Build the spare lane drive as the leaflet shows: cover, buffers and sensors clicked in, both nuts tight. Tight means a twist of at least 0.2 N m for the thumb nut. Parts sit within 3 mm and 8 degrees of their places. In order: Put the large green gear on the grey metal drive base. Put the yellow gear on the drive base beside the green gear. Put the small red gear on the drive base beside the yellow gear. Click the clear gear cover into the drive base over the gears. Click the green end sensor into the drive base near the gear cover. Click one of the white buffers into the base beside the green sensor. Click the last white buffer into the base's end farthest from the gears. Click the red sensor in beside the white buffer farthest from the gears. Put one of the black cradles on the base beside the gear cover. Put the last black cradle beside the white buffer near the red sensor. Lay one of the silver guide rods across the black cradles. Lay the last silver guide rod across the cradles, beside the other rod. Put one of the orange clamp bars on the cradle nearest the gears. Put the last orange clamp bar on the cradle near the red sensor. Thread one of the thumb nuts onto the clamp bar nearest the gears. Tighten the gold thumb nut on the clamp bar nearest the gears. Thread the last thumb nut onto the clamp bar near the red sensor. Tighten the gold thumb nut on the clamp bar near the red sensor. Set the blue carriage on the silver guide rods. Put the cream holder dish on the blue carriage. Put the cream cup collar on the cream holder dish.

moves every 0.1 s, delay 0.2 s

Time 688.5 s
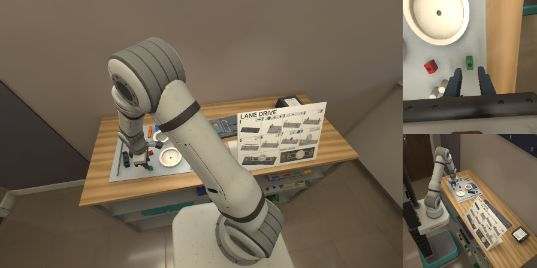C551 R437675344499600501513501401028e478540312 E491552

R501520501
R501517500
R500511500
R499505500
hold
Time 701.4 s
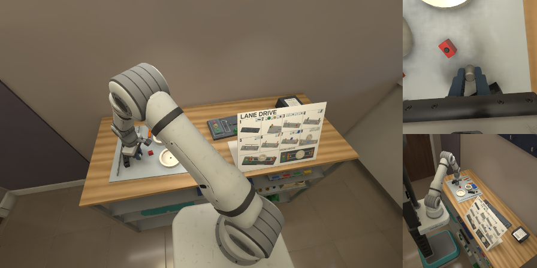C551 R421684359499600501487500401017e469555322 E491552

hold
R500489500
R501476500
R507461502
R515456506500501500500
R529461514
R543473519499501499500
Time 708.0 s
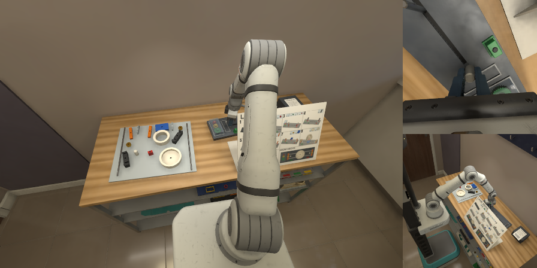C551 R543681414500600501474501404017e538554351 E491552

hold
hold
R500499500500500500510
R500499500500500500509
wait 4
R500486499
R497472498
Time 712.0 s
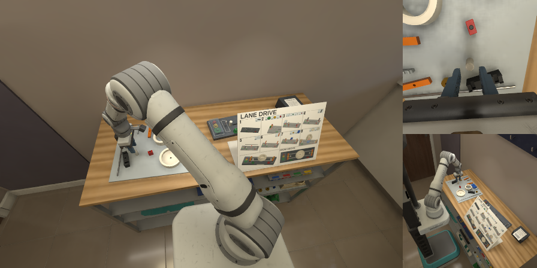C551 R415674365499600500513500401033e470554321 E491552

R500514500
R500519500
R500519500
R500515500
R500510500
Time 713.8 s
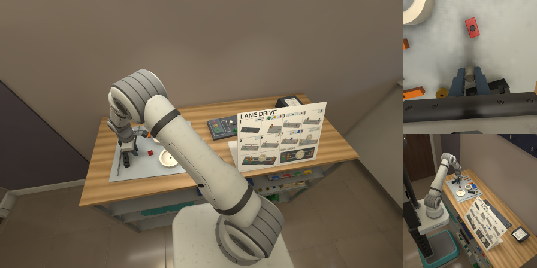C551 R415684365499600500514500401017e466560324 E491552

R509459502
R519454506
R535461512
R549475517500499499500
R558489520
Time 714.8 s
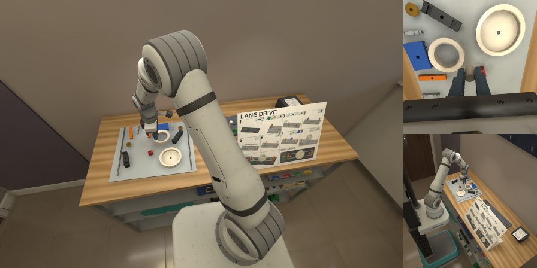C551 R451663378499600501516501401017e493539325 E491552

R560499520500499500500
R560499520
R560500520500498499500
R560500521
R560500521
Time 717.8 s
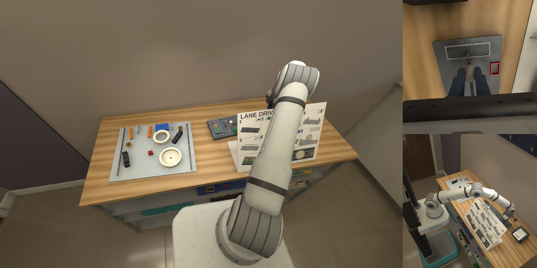C551 R601674430499600500525500403017e569572355 E491552

R499504500
R499505501
R499505500
R500506500
R500506500
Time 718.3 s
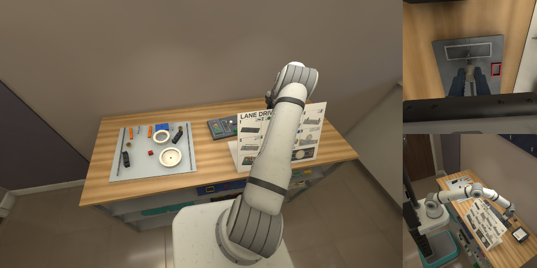C551 R601676430499600500526500403017e569573355 E491552

R500506500
R500505500500500499500
R500505500
R500505500
hold
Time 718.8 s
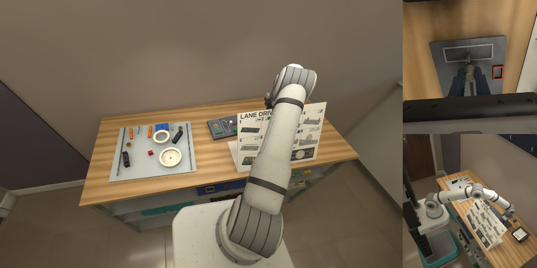C551 R601680430500600500526500403017e569575356 E491552

hold
hold
R500503500
R500506500500500501500
R500508499
R500510499
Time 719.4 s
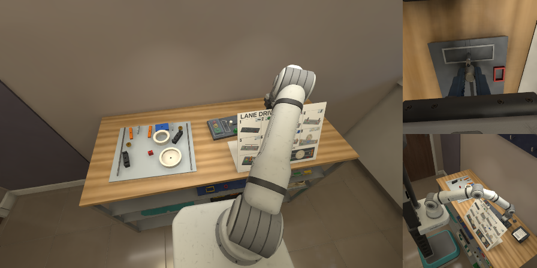C551 R601681430500600500526500403017e569576357 E491552

R500512499
hold
R500508500
R500504500
R500500500
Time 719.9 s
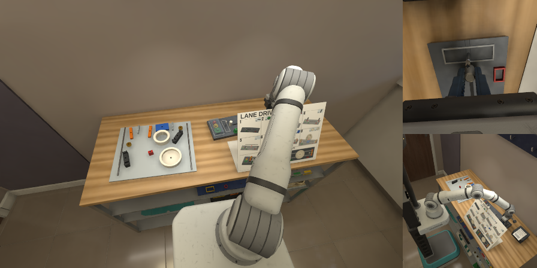C551 R601681431499600501526501403017e570576357 E491552

R500497500
R500496500
hold
hold
R500499499
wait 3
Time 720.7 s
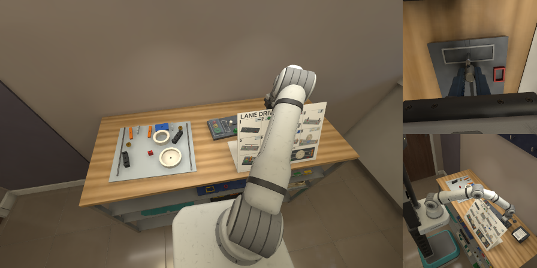C551 R601681430499600500526500403017e569575356 E491552

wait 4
R500499500500500500510
R500499500500500500509
hold
hold
R500500499
hold
hold
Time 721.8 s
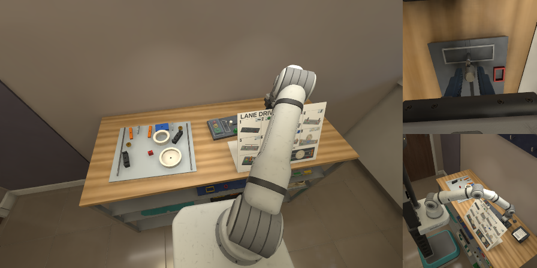C551 R601681430499600500526500403026e569575356 E491552

hold
R500486500
R497472499
R483465494
R466469487
R452479482500499500500
R444490479499499500503
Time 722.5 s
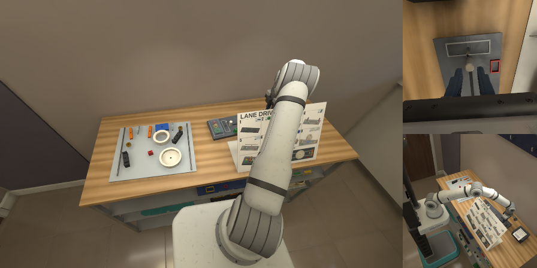C551 R596670428499600500526501403026e564564352 E491552

R441498477499499500500
R441500477500499500500
R441500477500498500500
R441500477
R440501477500499501500
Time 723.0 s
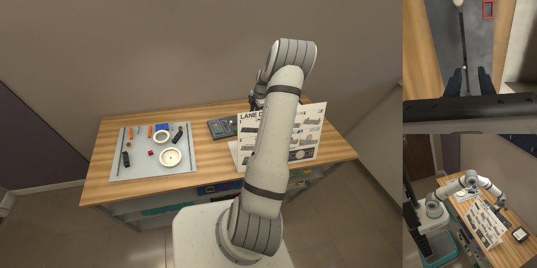C551 R567666417500600500528500404029e549549346 E491552

R441501477500499501500
R441500477500498501500
R441500478499498500500
R441500478500498500500
R441501477
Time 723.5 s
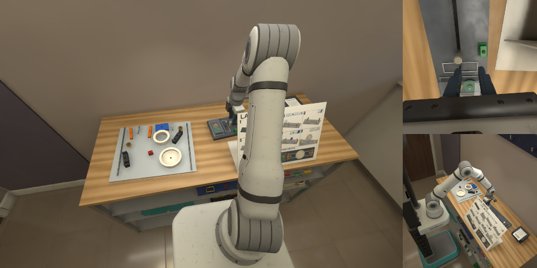C551 R536667405500600501531501405029e533541340 E491552

R441500477500498501500
R441501477
R441501478500498501500
R441501477
R440500477500498500500
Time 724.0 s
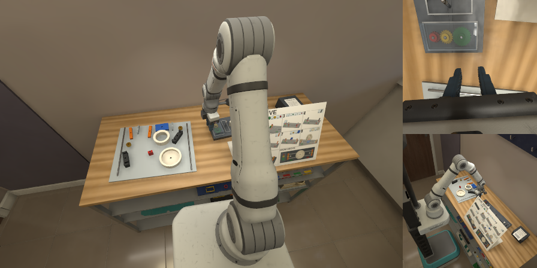C551 R505668393500600500533501406029e516537334 E491552

R440500477
R441501478
R441501478500499501500
R441501478500498501500
R441501478
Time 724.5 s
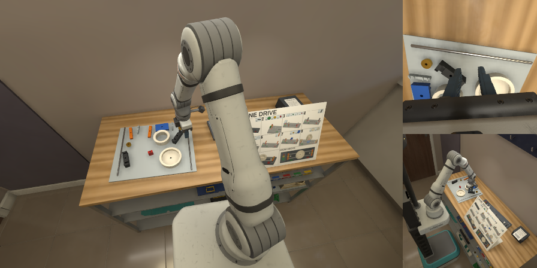C551 R474668381500600501536501407029e500538328 E491552

R442501478
R444502478499499501500
R451505481
R460509485500499500500
R474513490
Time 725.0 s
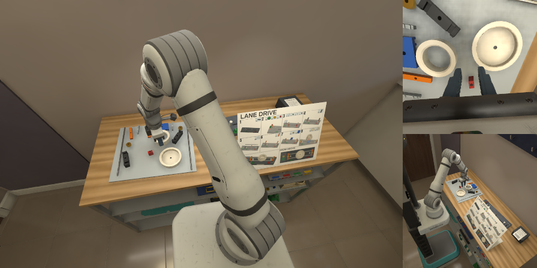C551 R444669369500600500538500407029e484542322 E491552

R485514495
R495509498500500501500
hold
hold
hold
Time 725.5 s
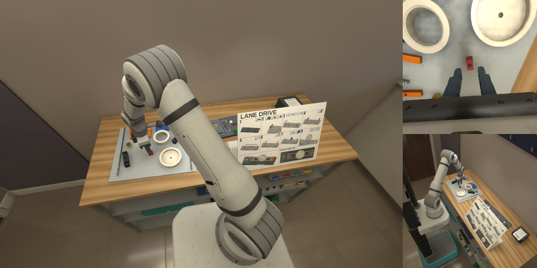C551 R434674365500600500538500408029e479546322 E491552

R500508501
R500515501
R500520501
R500520500500501500500
R500516500
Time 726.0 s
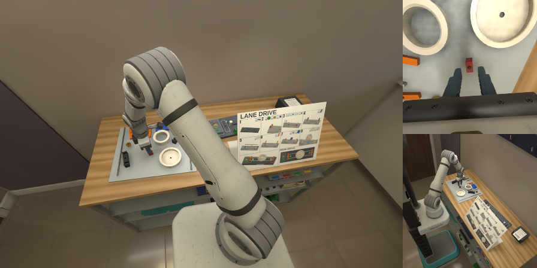C551 R434678365500600500538501408029e477549324 E491552

R500511500
R500505500
hold
hold
R500500499500500500471
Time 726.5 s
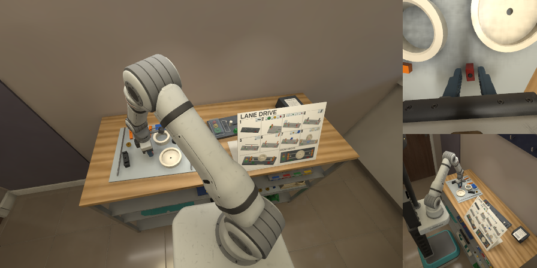C551 R434684366500600500537500407029e475553326 E491552

hold
hold
hold
hold
hold
hold
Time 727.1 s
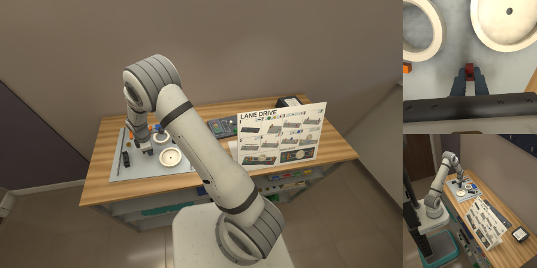C551 R434685365500600500537500407013e475553326 E491552

hold
R500488500
R502475501
R508460503
R517455506
R532461512
R546474516500501500500
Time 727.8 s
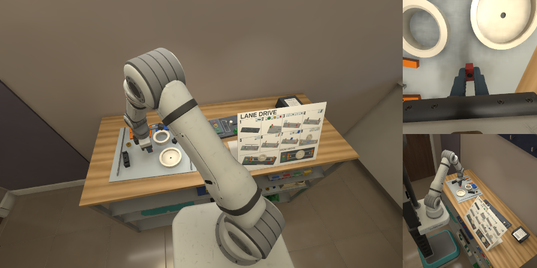C551 R436673366499600501538501407013e482543322 E491552

R554487520
R557496520500502500500
R558500520
R558500521500501499500
R558499521500501499500
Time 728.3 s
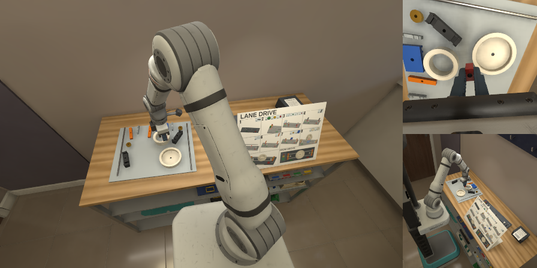C551 R461663375498600500536501407013e498536324 E491552

R558500521
R558500520500502499500
R558500520
R558500520
R558500521500501500500
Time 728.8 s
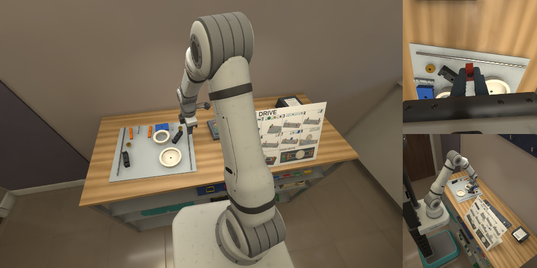C551 R492663386499600500533500406013e513534330 E491552

R558500520500502500500
R559500519500502499500
R559500518500502499500
R559499517
R559499517501502500500
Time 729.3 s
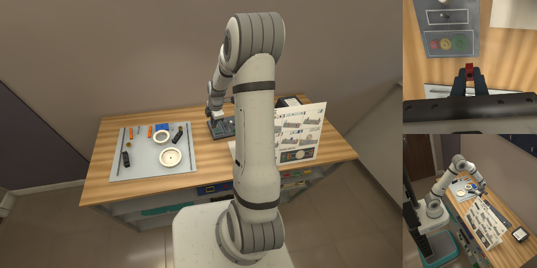C551 R522663397499600500531500405013e529536335 E491552

R559500516
R559500515500501499500
R559500515500501499500
R560500513
R560500513500502499500
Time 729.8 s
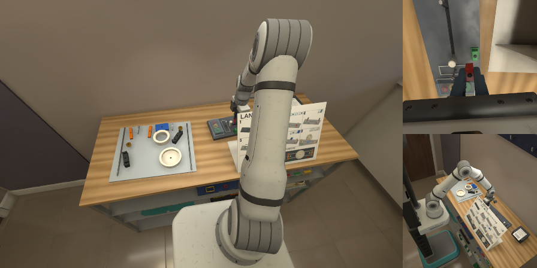C551 R553663405499600500529501404013e545541340 E491552

R560500512
R560501512
R558505512500501500500
R554510511
R541520508
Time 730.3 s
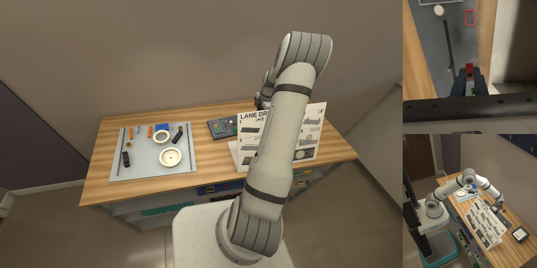C551 R585664412499600500527500404013e561550344 E491552

R527527505
R513526503
R505520501
R501511500
hold
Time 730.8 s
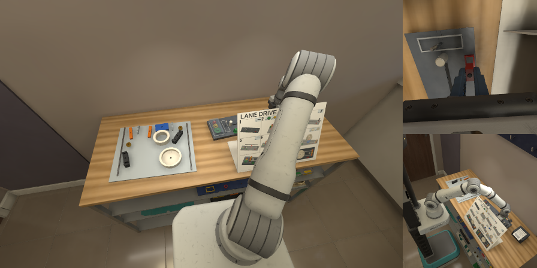C551 R601675415499600500526500403013e569561348 E491552

hold
hold
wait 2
R500502500
R500504500501500499500
R500506500
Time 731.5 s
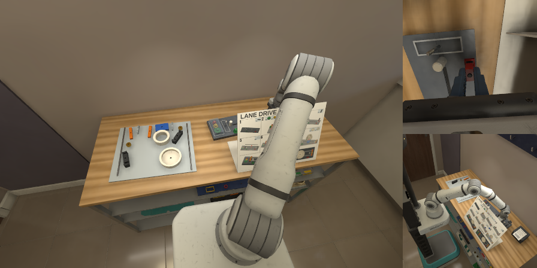C551 R601677416499600500526500403013e569562349 E491552

R500506500
R500506500
R500505500
hold
R500505500
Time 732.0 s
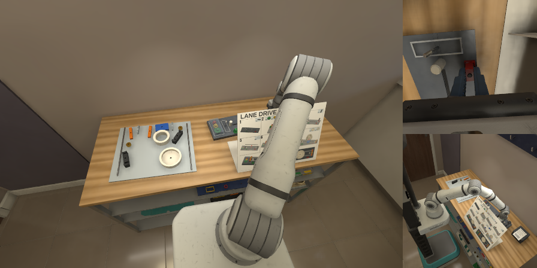C551 R601679416500600501526501403013e570563350 E491552

R500502500
hold
hold
R500500500
R500501500
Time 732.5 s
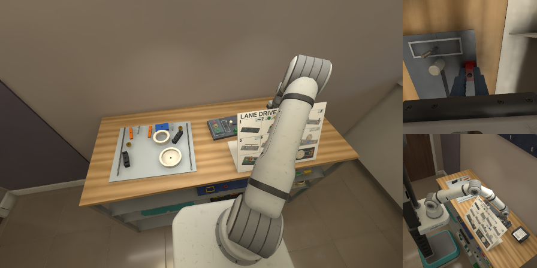C551 R601680415500600501526501403013e570563350 E491552

R500505500
R500507500499500500500
R500509500
R500511500
R500512500
hold
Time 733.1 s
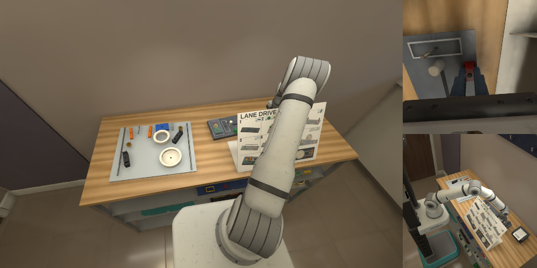C551 R601681416500600500526500403013e570565351 E491552

R500507500
R500503500
R500500500
R500497500
hold
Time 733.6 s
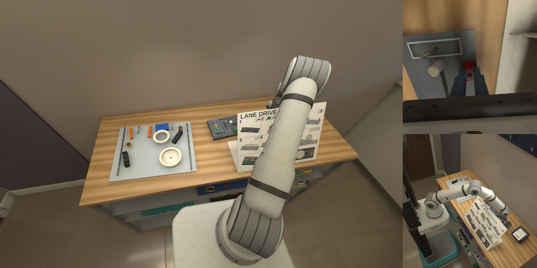C551 R601681415500600500526500403013e570564350 E491552

hold
R500499500
hold
hold
hold
R500500500
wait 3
R500500500500500500510
R500500500500500500509
hold
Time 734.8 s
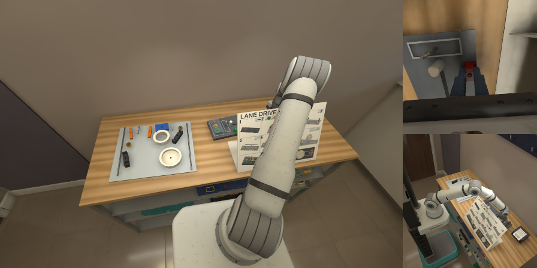C551 R601681415500600500526500403013e570564350 E491552

hold
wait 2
R500486500
R497472499
R482465496
R465469493
